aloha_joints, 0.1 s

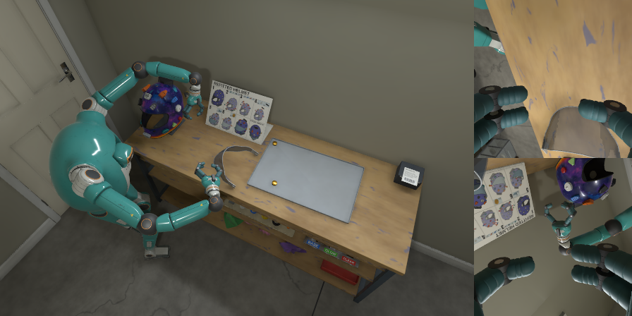R joints 58 54 -31 61 -28 80 26, 560 -194 1064, 3 100 -2, -92 3 38, 34, tips 0 -26 130, 12 25 130, -12 25 131. L joints 118 51 -112 62 -39 85 54, 543 189 1033, -23 -22 -95, 82 47 -31, 47, tips 0 33 129, 12 -31 131, -12 -31 130. Torso joints 469. Base. Camera 550 -1083 2211, 11 61 -79, 97 -24 -5
[2.058, 0.885, -1.949, 1.075, -0.687, 1.488, 0.949, 0.37, 0.000, 0.033, 0.129, 0.012, -0.031, 0.131, -0.012, -0.031, 0.130, 1.018, 0.946, -0.550, 1.059, -0.481, 1.396, 0.453, 0.27, 0.000, -0.026, 0.130, 0.012, 0.025, 0.130, -0.012, 0.025, 0.131, 0.469, 0.000, 0.000, 0.000]

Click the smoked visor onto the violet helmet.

[2.061, 0.882, -1.949, 1.077, -0.688, 1.488, 0.953, 0.37, 0.000, 0.032, 0.130, 0.012, -0.032, 0.131, -0.012, -0.031, 0.130, 1.017, 0.947, -0.548, 1.057, -0.479, 1.401, 0.451, 0.27, 0.000, -0.026, 0.130, 0.012, 0.025, 0.130, -0.012, 0.025, 0.131, 0.469, 0.032, -0.026, -0.060]
